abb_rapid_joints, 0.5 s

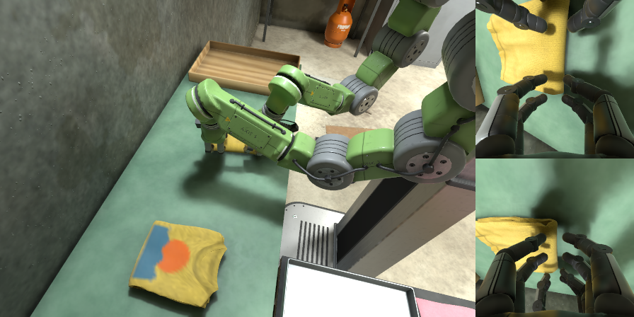R joints -44 -8 27 99 109 143 63, 401 26 860, 26 -9 -96, -14 98 -13, 24, tips 18 -20 147, 18 20 147, -18 20 146, -18 -20 146. L joints -7 -2 39 71 72 -130 -21, 508 42 857, 1 -41 -91, -14 90 -41, 23, tips 18 20 147, 18 -19 147, -18 -20 146, -18 20 146. Torso joints 716. Base. Camera 343 601 1455, 11 -64 -76, -97 -25 7
T_ROB_R: MoveAbsJ [-43.9,-7.7,27.5,98.6,109.3,142.6,62.7], vmax, fine, tool0;
T_ROB_R: g_MoveTo 23.9;
T_ROB_R: Set_thumb [18.4,-20.1,146.6];
T_ROB_R: Set_index [18.4,19.8,146.7];
T_ROB_R: Set_middle [-18.4,19.9,146.5];
T_ROB_R: Set_ring [-18.4,-20.0,146.4];
T_ROB_L: MoveAbsJ [-7.1,-1.7,39.5,71.0,71.7,-130.2,-20.6], vmax, fine, tool0;
T_ROB_L: g_MoveTo 23.2;
T_ROB_L: Set_thumb [18.2,19.8,146.5];
T_ROB_L: Set_index [18.4,-19.4,146.5];
T_ROB_L: Set_middle [-18.4,-19.9,146.3];
T_ROB_L: Set_ring [-18.4,20.0,146.2];
Set_torso [715.8];
Set_base [0.0,0.0,0.0];

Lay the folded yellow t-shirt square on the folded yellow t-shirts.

T_ROB_R: MoveAbsJ [-44.5,-6.1,22.7,98.2,114.2,136.1,68.9], vmax, fine, tool0;
T_ROB_R: g_MoveTo 24.4;
T_ROB_R: Set_thumb [18.4,-20.3,146.6];
T_ROB_R: Set_index [18.4,20.2,146.8];
T_ROB_R: Set_middle [-18.4,19.5,147.1];
T_ROB_R: Set_ring [-18.4,-19.6,147.0];
T_ROB_L: MoveAbsJ [-6.7,-0.9,35.2,70.6,67.9,-124.6,-26.2], vmax, fine, tool0;
T_ROB_L: g_MoveTo 23.8;
T_ROB_L: Set_thumb [18.2,20.1,146.9];
T_ROB_L: Set_index [18.4,-19.7,146.6];
T_ROB_L: Set_middle [-18.4,-20.2,146.4];
T_ROB_L: Set_ring [-18.4,20.3,146.3];
Set_base [0.0,0.2,0.0];
